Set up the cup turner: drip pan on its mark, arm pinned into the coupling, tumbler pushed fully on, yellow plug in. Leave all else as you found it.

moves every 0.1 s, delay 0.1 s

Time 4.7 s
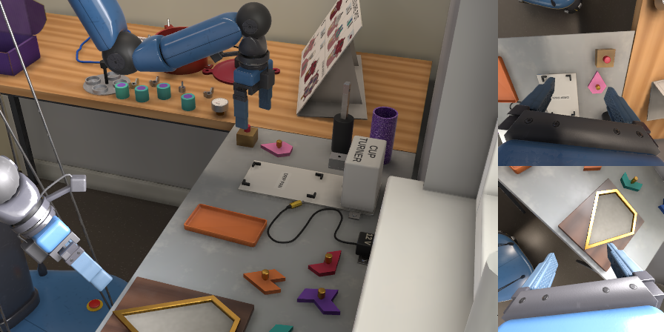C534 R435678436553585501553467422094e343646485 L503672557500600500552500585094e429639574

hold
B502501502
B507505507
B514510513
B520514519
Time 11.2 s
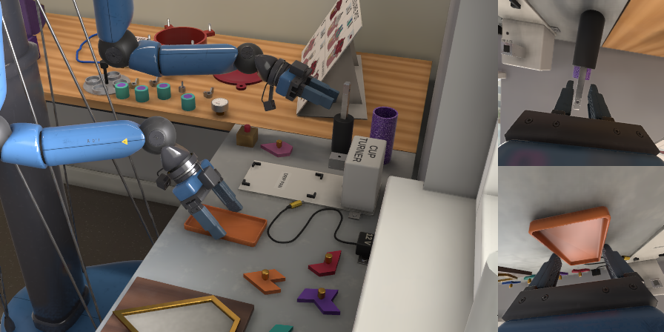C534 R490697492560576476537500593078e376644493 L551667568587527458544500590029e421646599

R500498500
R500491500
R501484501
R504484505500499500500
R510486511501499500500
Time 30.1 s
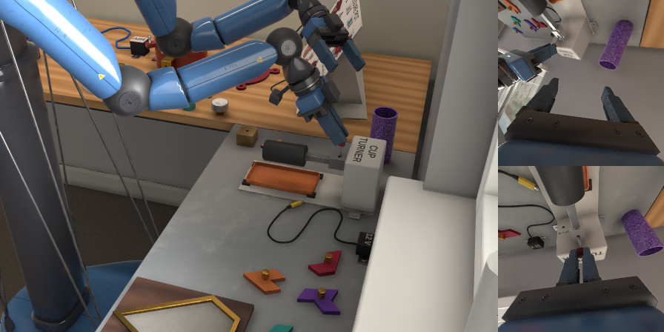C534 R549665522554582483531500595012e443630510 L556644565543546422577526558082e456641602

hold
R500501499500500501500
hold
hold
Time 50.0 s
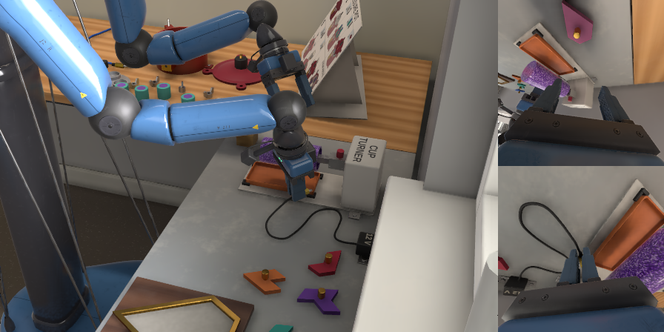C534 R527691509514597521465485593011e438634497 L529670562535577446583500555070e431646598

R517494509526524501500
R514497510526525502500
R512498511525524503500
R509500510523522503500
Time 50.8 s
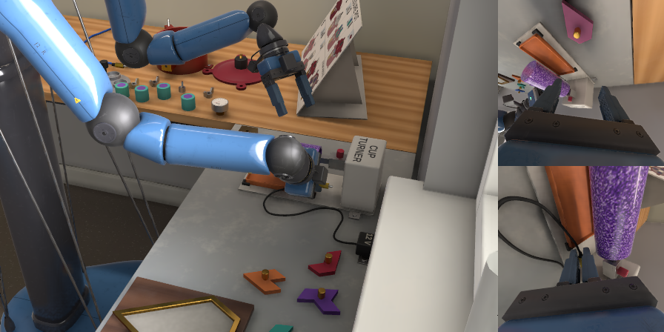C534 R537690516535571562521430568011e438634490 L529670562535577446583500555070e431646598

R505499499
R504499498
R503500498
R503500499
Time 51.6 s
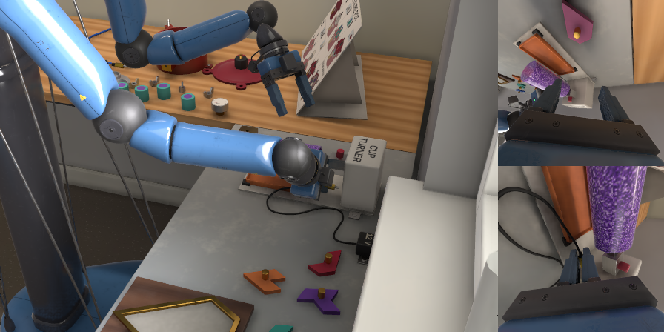C534 R540690516535570562522430568011e442632490 L529670562535577446583500555070e431646598

hold
hold
R502499499
R504499498
R506500497
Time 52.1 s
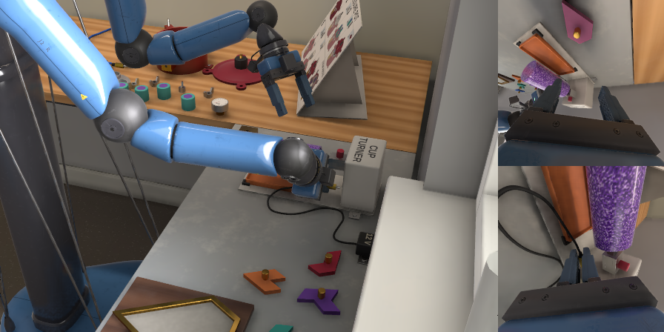C534 R541690515535570562522430568011e443631489 L529670562535577446583500555070e431646598

R506500497
R507499498
R508499497500501500500
R511498496500502499500
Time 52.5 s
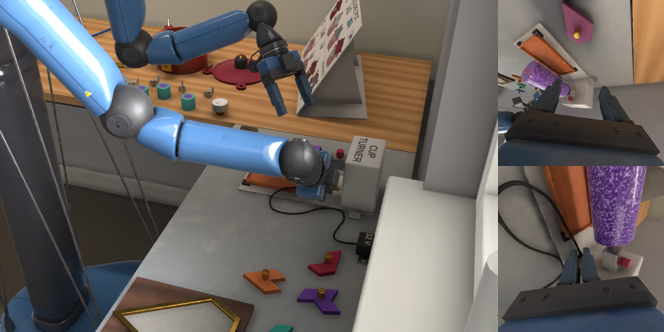C534 R542690515534570562522430568011e445629489 L528669562535577446583500555070e431646598

R512499496499502498500
R514498495499503497500 L502501499
R517498494
R518497494499503497500
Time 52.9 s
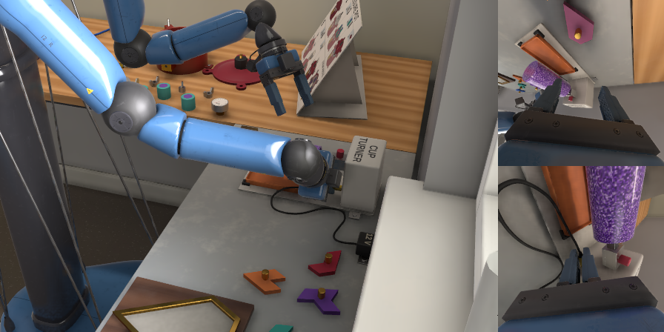C534 R544690514535570562522430568011e447628488 L528669562535577446583500555070e431646598

R518497493
R519497493499504496500
R518497494
R514498495499504497500
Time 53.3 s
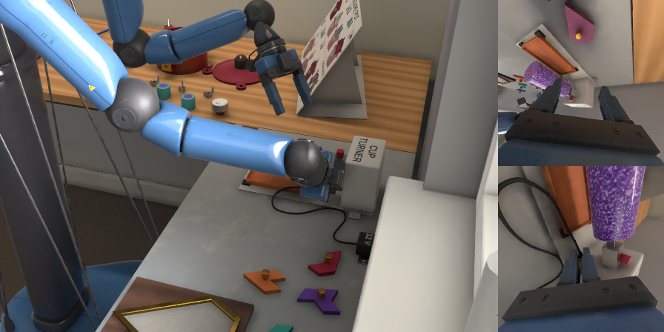C534 R544690514534571562522430568011e450626488 L527669562536576446583500555070e431646598

R509498497499503498500
R504499499500502498500
R500500500500501499500
R499500500
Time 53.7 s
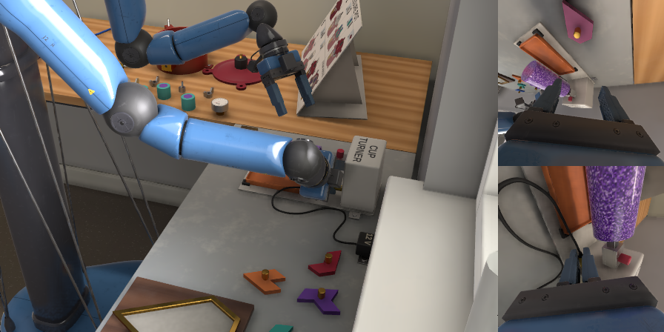C534 R544690514535571562522430568011e447628488 L529670562535577446583500555070e431646598

hold
hold
hold
hold
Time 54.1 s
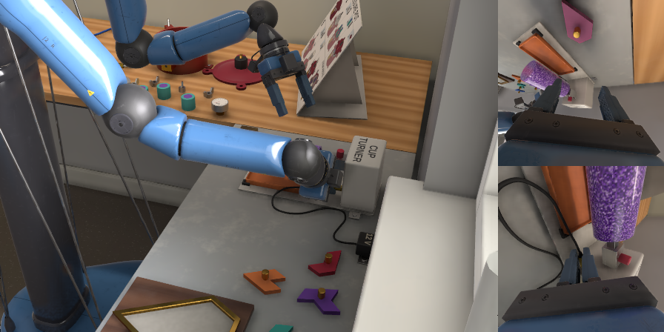C534 R544690514535571561522430568011e447628488 L529670562535577446583500555070e431646598

R500499500500500500529
hold
hold
hold
R500500500
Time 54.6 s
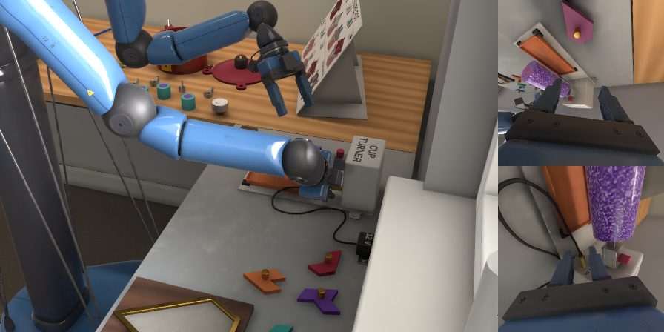C534 R544690514535571561522430568040e446628489 L529670562535577446583500555070e431646598

R500499499
R497494495
R494489490
R490486486498499499500
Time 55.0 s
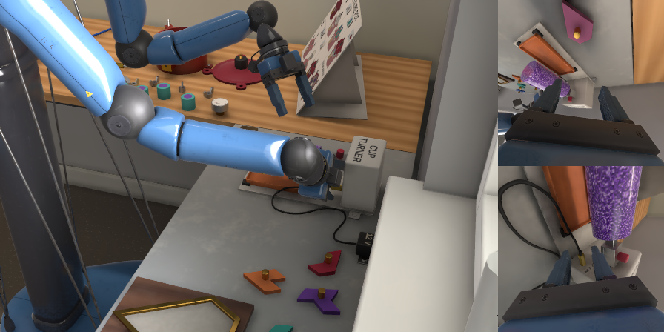C534 R543688513535571561522430568040e446629488 L529670562535577446583500555070e431646598

R486485484494499497500
R480487483486498493500
R474489482478496488500
R471490483473495486500
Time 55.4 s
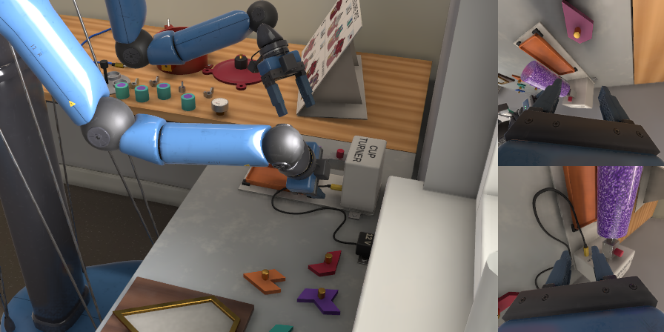C534 R536682505540576551515440578040e436635488 L529670562535577446583500555070e431646598

R471489484471495485500
R472488486471495485500
R471487487472495486500
R471485489476495488500
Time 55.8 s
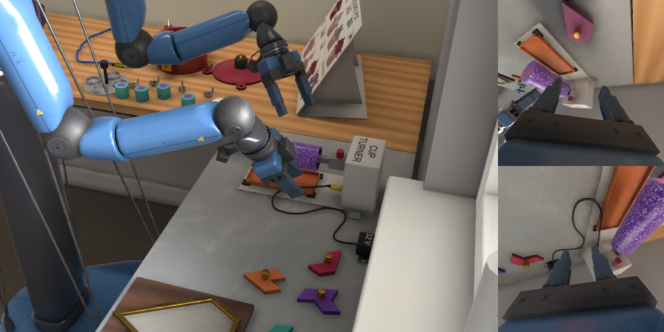C534 R523677498555581520499477597040e415643493 L529670562535577446583500555070e431646598

R472485491482496490500
R481490495490498494500
R490496498
hold
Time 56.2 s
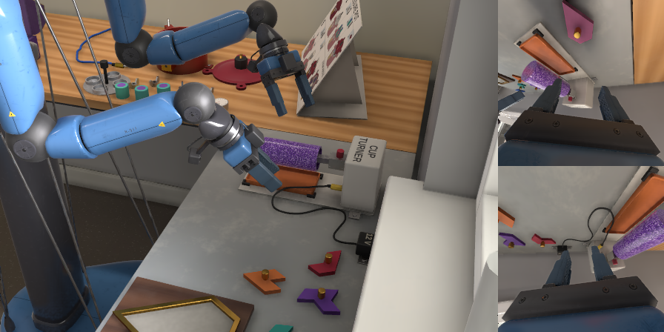C534 R513671495564576505493500600040e398646496 L528669562535577446583500555070e431646598

R500500499
hold
hold
hold
